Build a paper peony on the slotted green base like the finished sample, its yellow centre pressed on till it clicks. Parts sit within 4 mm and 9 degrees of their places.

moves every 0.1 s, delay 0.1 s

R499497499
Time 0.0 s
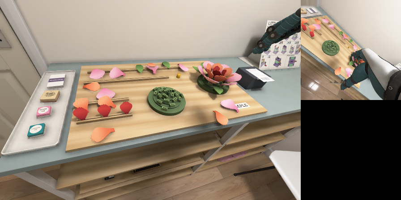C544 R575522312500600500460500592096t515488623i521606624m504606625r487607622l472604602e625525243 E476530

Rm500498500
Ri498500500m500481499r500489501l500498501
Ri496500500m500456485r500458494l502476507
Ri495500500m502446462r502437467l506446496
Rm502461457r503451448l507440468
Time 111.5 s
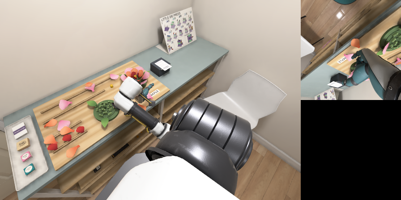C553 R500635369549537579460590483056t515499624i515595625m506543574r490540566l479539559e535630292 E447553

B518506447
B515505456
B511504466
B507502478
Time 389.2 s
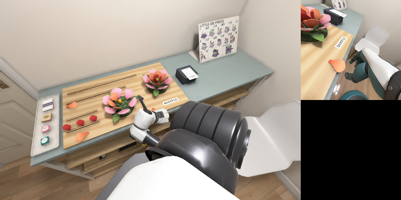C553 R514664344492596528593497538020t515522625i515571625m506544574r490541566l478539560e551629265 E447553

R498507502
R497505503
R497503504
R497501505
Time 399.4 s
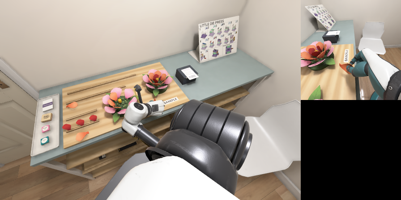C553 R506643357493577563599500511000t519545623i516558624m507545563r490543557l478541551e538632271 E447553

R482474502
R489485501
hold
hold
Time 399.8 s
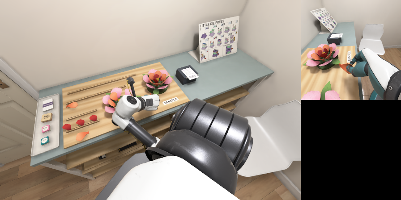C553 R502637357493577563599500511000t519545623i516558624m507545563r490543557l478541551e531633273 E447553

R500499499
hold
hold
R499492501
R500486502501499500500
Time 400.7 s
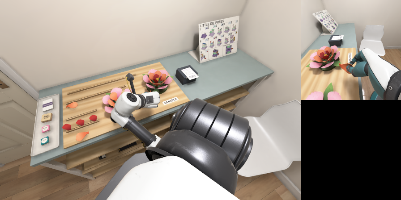C553 R502630357492576564599500512000t519545623i516558624m507545563r490543557l478541551e528633275 E447553

R499498499
hold
hold
B501502500
B505507500
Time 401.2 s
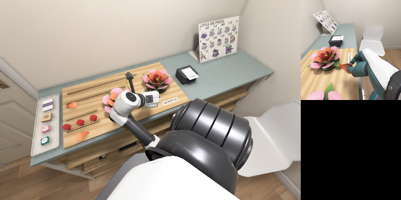C553 R502630357492576564599500512000t519545623i516558624m507545563r490543557l478541551e528633275 E447553

B511515500
B517523500
B523530500
B527537499
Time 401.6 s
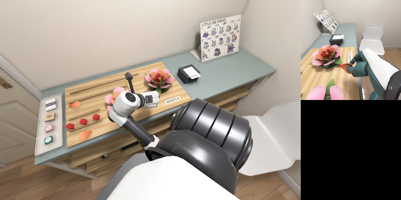C553 R500630357492576564599500512000t519545623i516558624m507545563r490543557l478541551e523633273 E447553

B531543499
B534547500
B537550500
B539553499
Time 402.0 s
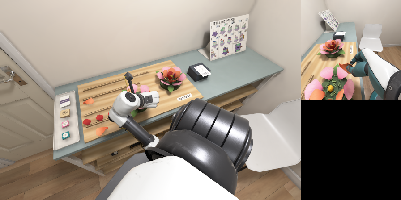C553 R501630357492576564599500512000t519545623i516558624m507545563r490543557l478541551e524633273 E447553

B540554499
B540554500
B539553500
B538551499
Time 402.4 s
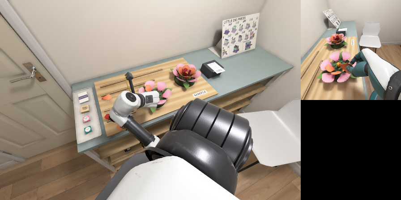C553 R502630357492576564599500512000t519545623i516558624m507545563r490543557l478541551e525633274 E447553

B535548499
B532544500
B528538500
B524532500
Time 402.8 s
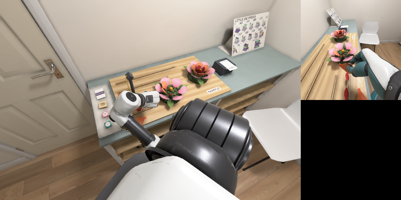C553 R502630357493576564599500512000t519545623i516558624m507545563r490543557l478541551e528633275 E447553

B519525500
B513518500
B507510500
hold
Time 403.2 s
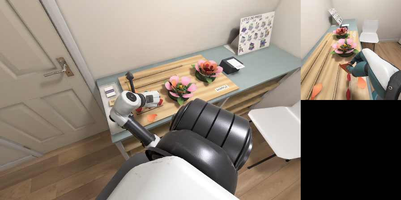C553 R503630357493576564599499512000t519545623i516558624m507545563r490543557l478541551e530633275 E447553

hold
hold
hold
hold
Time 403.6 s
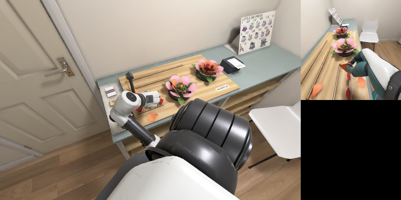C553 R502630357492577564599500512000t519545623i516558624m507545563r490543557l478541551e528633275 E447553

hold
hold
hold
hold
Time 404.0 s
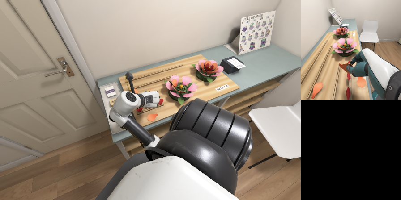C553 R502630357492576564599500512000t519545623i516558624m507545563r490543557l478541551e529633275 E447553

R504503515497494495500
R509507531493487489500
R514509545488482485500
R517509550485481484500t501505498i500495499
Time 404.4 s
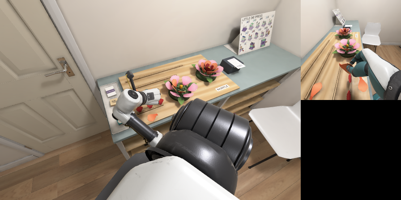C553 R504632365493581558597491524000t519545623i516558624m507545563r490543557l478541551e539630288 E447553

R519506552482482483500t502507497i501494498
R521503550479484483500t502508497i501492498r500500499
R523497548477485484500t502509496i502491497
R526494545475487486500t501511495i501489496
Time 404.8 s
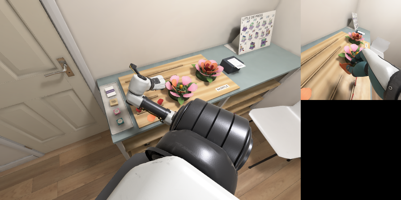C553 R513636385502594533584480550000t520546623i516558624m507545563r490543556l478541551e553616312 E447553

R530489541473489488500i502489496l500501499
R534487536471490490500t501511495
R538484531470491492500
R541483525470492495500i502488496m500500499
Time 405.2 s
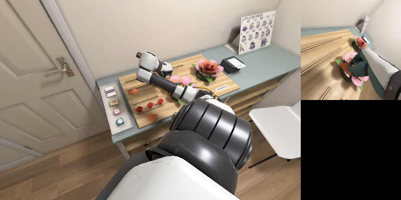C553 R527632400516599496572491569000t521547622i516558624m507545563r490543556l478542551e559597330 E447553

R545485517470493498500
R549491510469493500500
R551502502470493502500
R550513496472493504500
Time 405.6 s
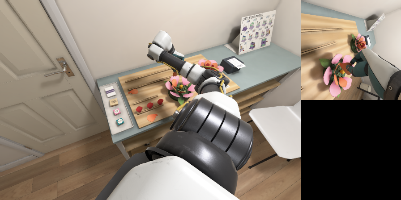C553 R546628405521588456565521573000t521547622i516557625m507545562r490543556l478542551e559585337 E447553

R544524492477494505500
R534531490482495506500
R518531492490497503500
R505525495497498501500
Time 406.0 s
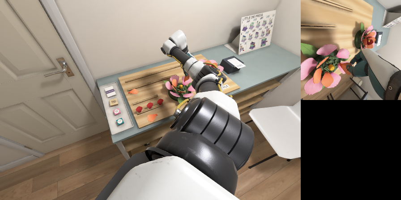C553 R562638402518572433557548567000t521547622i516557625m507545562r490543556l478542551e554587338 E447553

R498514497
Rt500506498i500493498
R499499498t498502500i500497499
Rm500500501
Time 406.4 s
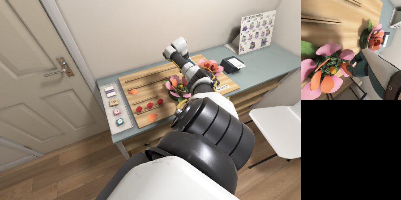C553 R563643402519571432556549567000t521546623i516557625m507545562r490543556l478542551e552589337 E447553

Rt498504499l501499501
Ri500496499r500500501
hold
R500497496
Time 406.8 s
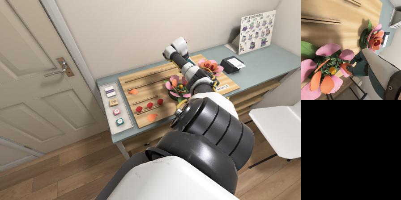C553 R563644402519571433556549567000t520546623i516559625m507545563r490543556l478541551e552589337 E447553

Ri501494498
hold
R500498497
hold
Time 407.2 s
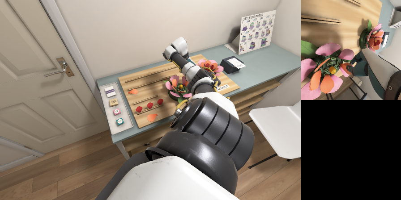C553 R563643402519571433556548567000t520546623i516558625m507545563r490543557l478541552e553589337 E447553

hold
R500498497500498502500
R500498497500496504500
R500497498500494505500
R500497498499494506500
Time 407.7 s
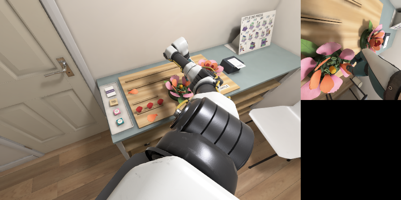C553 R563643402519572433552550569000t520546623i516558625m507545563r490543557l478541552e557587337 E447553

R499497498499495506500
R499497498500496505500
hold
hold
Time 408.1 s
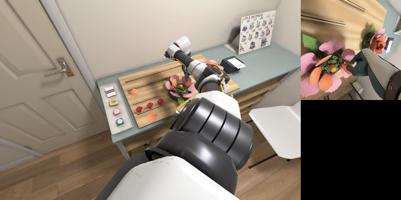C553 R563643402518573434543555572000t520546623i516558625m507545563r490543557l478541552e561584336 E447553

R499498497500500500500
hold
hold
R500500498500499500500
R501502499
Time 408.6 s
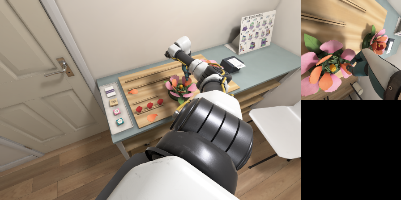C553 R563643402519573434542555572000t520546623i516558625m507545563r490543557l478541552e561584336 E447553

R501502499
R500501498
R500501498
R500502497
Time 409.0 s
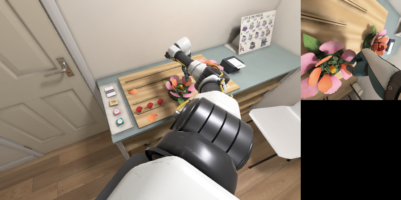C553 R563645402519573434542555572000t520546623i516558625m507545563r490543557l478541552e559586336 E447553

R499502497
R499502497
R499502497
R499502497
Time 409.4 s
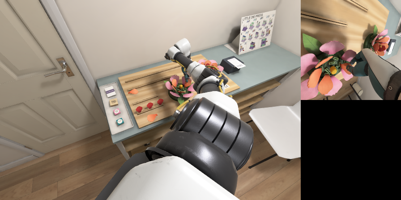C553 R563647402519573434542555572000t520546623i516558625m507545563r490543557l478541552e558587336 E447553

R499503498
R499502498
R499501497
R499499497
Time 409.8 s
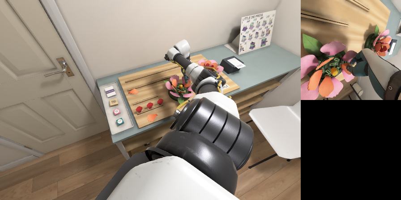C553 R563648402519573434542555572000t520546623i516558625m507545563r490543557l478541552e557588336 E447553

hold
hold
hold
R500499498t500502499i500498499
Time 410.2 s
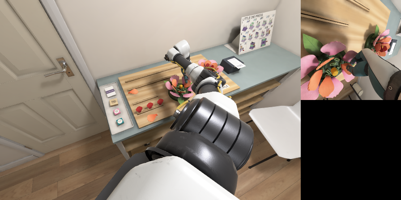C553 R563648402519573434542555572000t520545623i516558625m507545563r490543557l478541552e557588336 E447553

R501499499t500501500i500499500
R500499499t500498500i500502500
Rt500496500i500504500
Rt499488500i500506500m500500502r500499502l500499502
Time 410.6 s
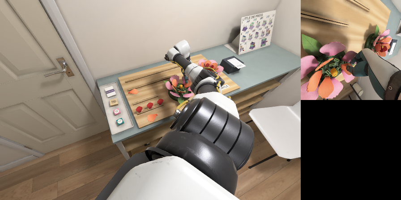C553 R563649402519573434542555572000t520543623i516560625m507545563r490543557l478541552e556589336 E447553

Rt497488500i499505500m500501504r500498503l500499504
Rt496491501i499500501m500500505r500497504l500499503
R502498500501501500500m500497505r500499505l501498503
R505500505i500498500m499498505r500500504l501498503
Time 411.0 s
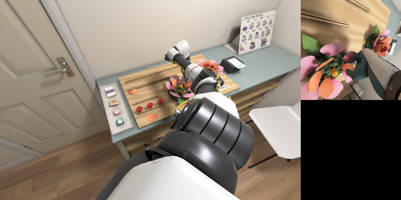C553 R563649403519573434542555572008t516531624i515564626m507544569r490540562l478539555e556589336 E447553

R503497509m499500505r500501503
R496489512t499500500r500500502l500500502
R493477513499499500500t499489500i499514500m500500502r500500502
R493465511t500487500i500516500m500500501
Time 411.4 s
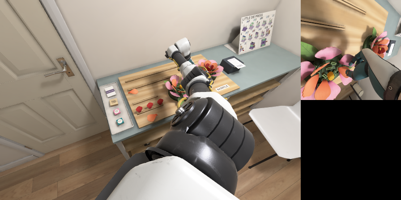C553 R563645408518573434542555572011t515529625i515565625m506544574r490540565l479538558e543587342 E447553

R496461506500499500500t500490500i500511500l500501501
R499467499i500503500
R501477495
Rt500499500
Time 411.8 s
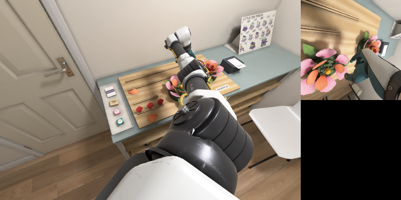C553 R562633410519573434542555573026t515519624i515576625m506544574r490540566l478539559e545583343 E447553

hold
hold
hold
hold
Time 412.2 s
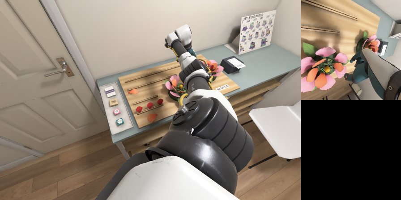C553 R563633410519573434542555572027t515518624i515576625m506544574r490540566l478539559e545583343 E447553

hold
R500497495
R500498495
hold
hold
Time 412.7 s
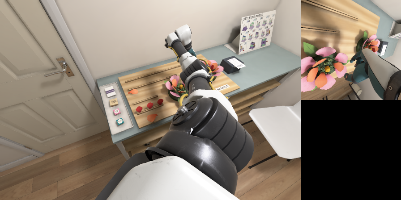C553 R563633410519573434542555572027t515518624i515576625m506544574r490540566l478539559e546583343 E447553

hold
B501503497
B503511487
B507522472
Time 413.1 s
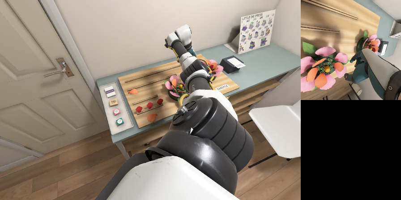C553 R562633409518573434541555572027t515518624i515576625m506544574r490540566l478539559e545583342 E447553

B511533458
B514542447
R497495492 B517550438
B519555431
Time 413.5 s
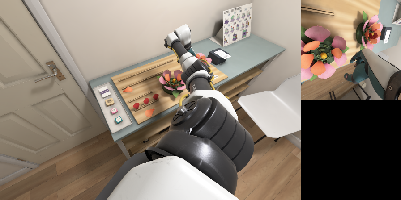C553 R561632409519573434541555572027t515518624i515576625m506544574r490540566l478539559e546583342 E447553

R499498495 B520557428
B520556428
R500500499 B519554431
B517549438
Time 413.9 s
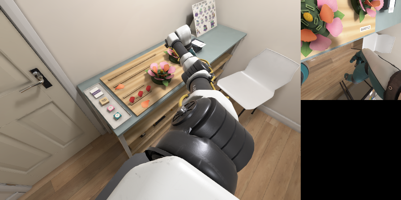C553 R563632410519573434542555573027t515518624i515576625m506544574r490540566l478539559e547583344 E447553

R500500501 B514542447
B511533457
B507523471
B504512485
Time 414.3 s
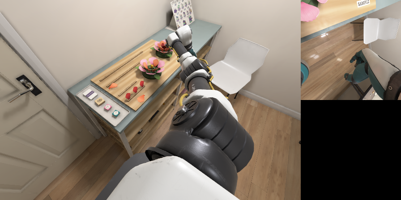C553 R564632411519573434542555572027t515518624i515576625m506544574r490540566l478539559e547583345 E447553

hold
hold
hold
hold
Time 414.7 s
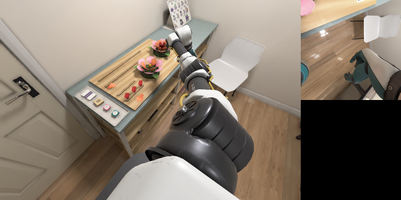C553 R563633410518573434541555572027t515518624i515576625m506544574r490540566l478539559e545583342 E447553

hold
hold
hold
hold
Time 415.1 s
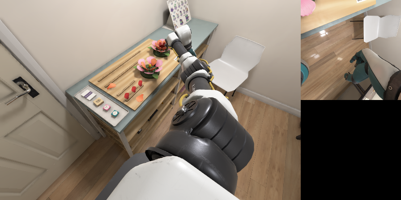C553 R563632410519573434542555572027t515518624i515576625m506544574r490540566l478539559e546583343 E447553

R498499498501501499500
R486502499506506496500
R471506499512511492500
R460510498517515490500
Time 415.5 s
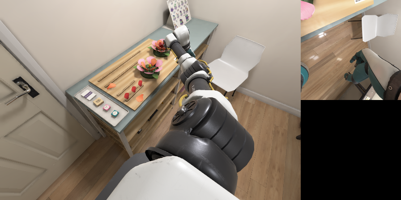C553 R557634411518577439550547573027t515518624i515576625m506544574r490540566l478539559e546586341 E447553

R455510497521518489500
R455510494523518491500
R456510491524518492500
R459510488526517494500
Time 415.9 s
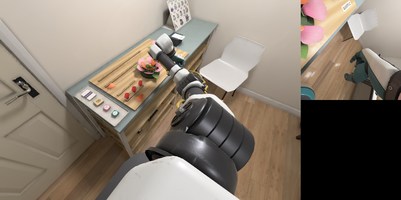C553 R539640410517590461572516568027t515518624i515576625m506544574r490540566l478539559e543597336 E447553

R461510485527516495500
R463509482527516497500
R464508480527515499500
R467507479527514501500
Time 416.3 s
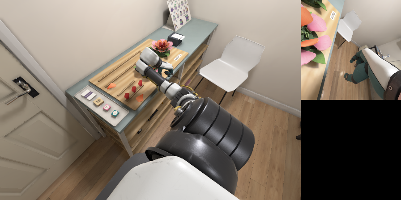C553 R524644405516598494585489551027t515518624i515576625m506544574r490540566l478539559e537610326 E447553

R468507477528514502500
R470507475528513503500
R471507473528513504500
R472508472528512504500
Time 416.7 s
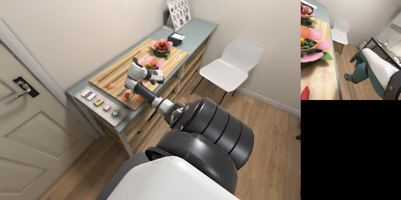C553 R511647397515594530594477527027t515518624i515576625m506544574r490540566l478539559e530621313 E447553

R473508471529512505500
R475513472527510505500
R479518475524509505500
R487522484515505504500
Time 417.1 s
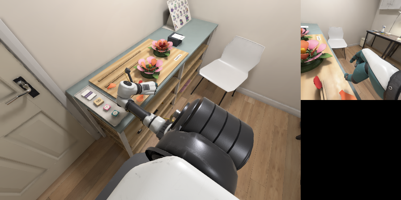C553 R501652388516578560597478504027t515518624i515576625m506544574r490540566l478539559e521628298 E447553

R495522493506502502500
R500513499
R500504500500500500500
hold
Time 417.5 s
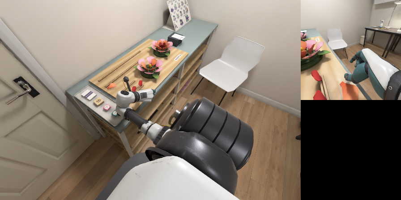C553 R500659386516575564598479501027t515518624i515576625m506544574r490540566l478539559e520629295 E447553

hold
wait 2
R500499500
R500499502
hold
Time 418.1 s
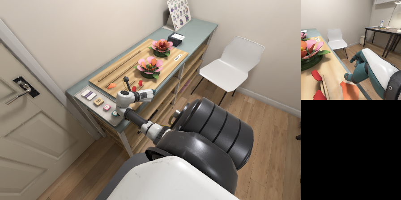C553 R500659386516575564598479501027t515518624i515576625m506544574r490540566l478539559e520629296 E447553

hold
hold
R499500498
R499502497
R499504498
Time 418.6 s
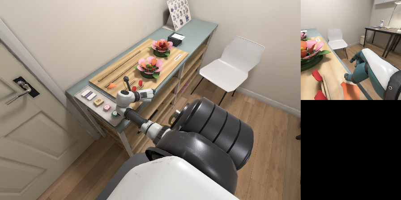C553 R500659387516575564598479501027t515518624i515576625m506544574r490540566l478539559e520629296 E447553

R500506499
R500507499
R500506499
R500505499
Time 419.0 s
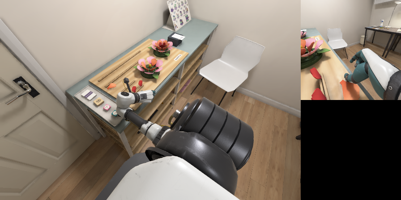C553 R500662386516575564598479501027t515518624i515576625m506544574r490540566l478539559e519629295 E447553

R499504499
R495502497
R491500496
R489499496
